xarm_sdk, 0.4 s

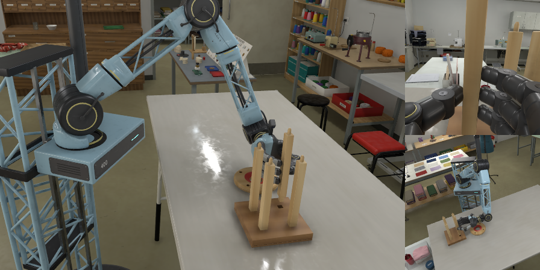R 707 72 1102, 46 -89 0, -89 -46 -1, 16, tips 0 -23 175, 30 17 178, 0 17 177, -30 17 178. Camera 777 -945 1683, -27 86 -43, 95 32 3
arm.set_servo_cartesian([707.0, 71.7, 1102.1, -114.8, -89.6, -127.5])
arm.set_gripper_position(91)
arm.move_thumb(0.0, -22.6, 175.0)
arm.move_index(30.3, 17.3, 177.5)
arm.move_middle(0.0, 17.0, 177.4)
arm.move_ring(-30.3, 16.6, 177.8)

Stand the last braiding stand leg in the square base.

arm.set_servo_cartesian([704.8, 74.1, 1094.4, -122.3, -89.6, -120.0])
arm.set_gripper_position(8)
arm.move_thumb(0.0, -4.1, 167.2)
arm.move_index(30.3, 6.5, 173.6)
arm.move_middle(0.0, 6.3, 173.5)
arm.move_ring(-30.3, 4.8, 173.0)
